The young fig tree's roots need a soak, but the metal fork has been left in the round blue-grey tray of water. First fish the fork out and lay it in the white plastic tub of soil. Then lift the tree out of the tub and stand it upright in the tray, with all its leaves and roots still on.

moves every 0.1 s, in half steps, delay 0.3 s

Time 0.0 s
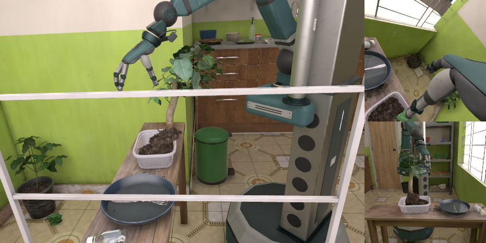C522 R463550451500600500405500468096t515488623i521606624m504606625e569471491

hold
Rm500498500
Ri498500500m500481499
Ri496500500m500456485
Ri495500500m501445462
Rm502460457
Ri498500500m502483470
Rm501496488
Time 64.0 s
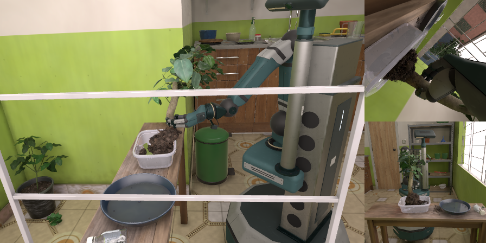C522 R486593481407505537462500407022t515529624i523566625m507565625e610528505

hold
hold
hold
hold
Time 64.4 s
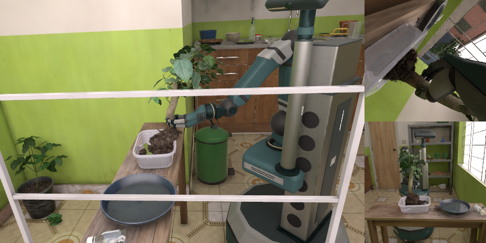C522 R486593481407505538462500407022t515529624i523566625m507565625e610528505

hold
hold
hold
hold
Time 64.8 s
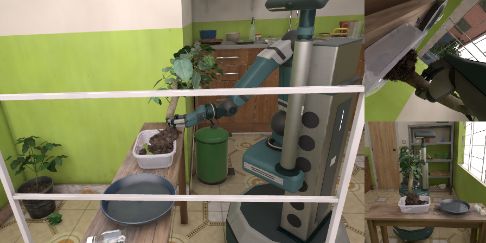C522 R486593481407505538462500407022t515529624i523566625m507565625e610528505

hold
hold
hold
hold
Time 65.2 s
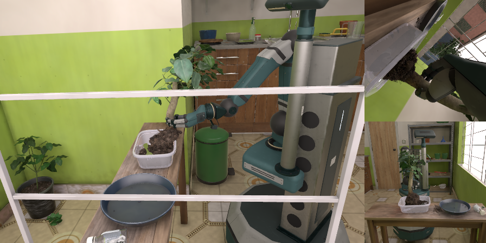C522 R486593481407505538462500407022t515529624i523566625m507565625e610528505

hold
hold
hold
hold
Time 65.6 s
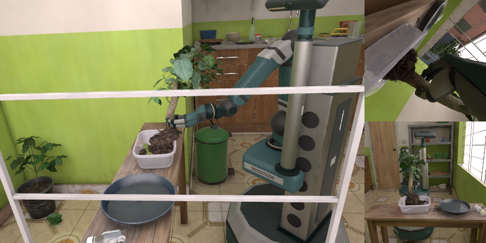C522 R486593481407505538462500407022t515529624i523566625m507565625e610528505

hold
hold
hold
hold
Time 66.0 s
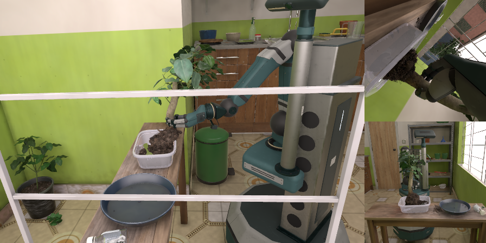C522 R486593481407505538462500407022t515529624i523566625m507565625e610528505

hold
hold
hold
hold
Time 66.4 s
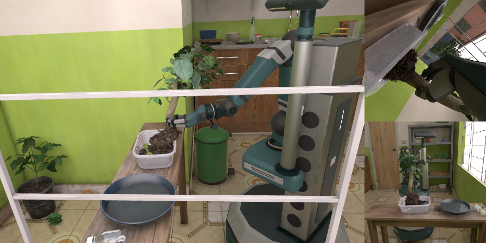C522 R486593481407505538462500407022t515529624i523566625m507565625e610528505

hold
hold
hold
hold
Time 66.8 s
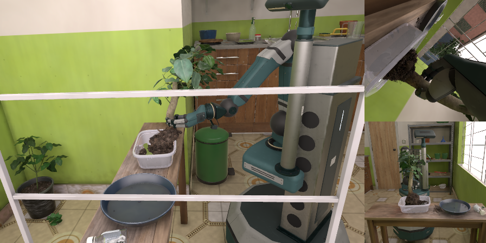C522 R486593481407505538462500407022t515529624i523566625m507565625e610528505

hold
hold
hold
hold
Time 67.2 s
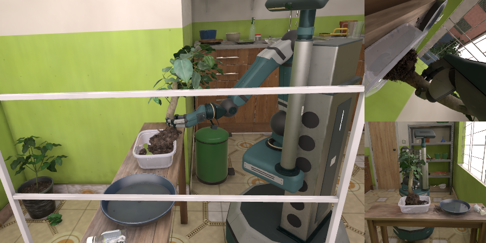C522 R486593481407505538462500407022t515529624i523566625m507565625e610528505

hold
hold
hold
hold
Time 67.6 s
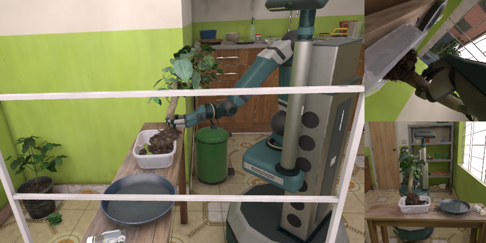C522 R486593481407505538462500407022t515529624i523566625m507565625e610528505

hold
R500486500
R500472500
R500458502
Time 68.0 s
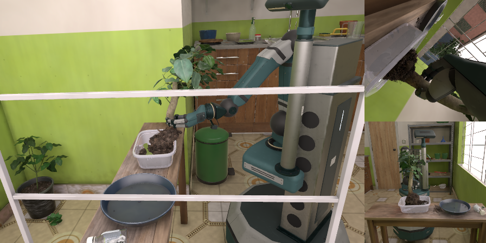C522 R486593481407505538462500407022t515529624i523566625m507565625e610528505

R500452500
R498440500
R496432498
R497428494
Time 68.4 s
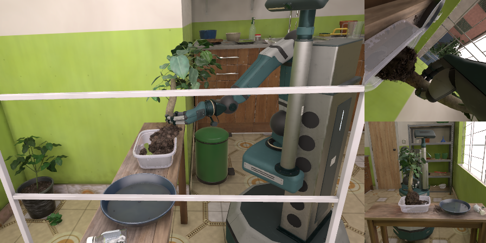C522 R486589481408506538462501407022t515529624i524566625m507566625e614529506

R497432486498498502500
R497448464498492502500
R497468440500486500500
R497484424500484500500
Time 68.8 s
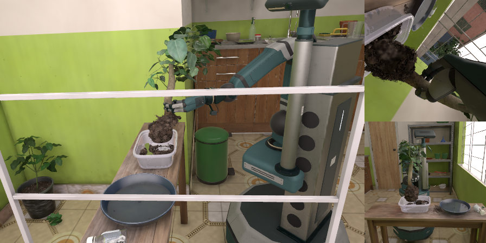C522 R485576480407506537463501407022t515529624i524566625m507566626e621529508

R499492420500482502500
R501496418500482502500t503525491m498486494
R501496416498484502500
R499496416498484500500
